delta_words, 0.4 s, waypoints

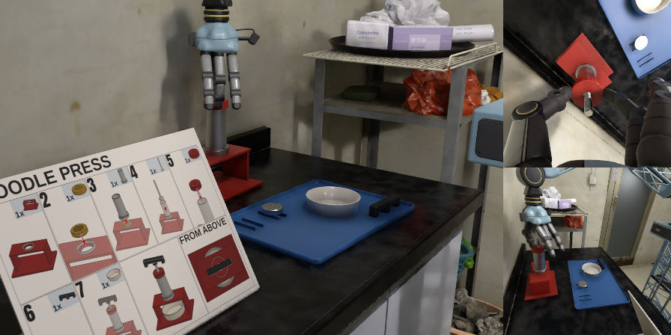R -80 301 1526, 0 100 -3, 18 -3 -98, 52, tips 0 -39 176, 30 110 168, 0 37 178, -30 109 168. Camera 537, 0 30 95, 100 -1 0

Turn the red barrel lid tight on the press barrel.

R left 2 up 1 near 1 cw 43 close 15t500517496i500487507m500471492r500487507
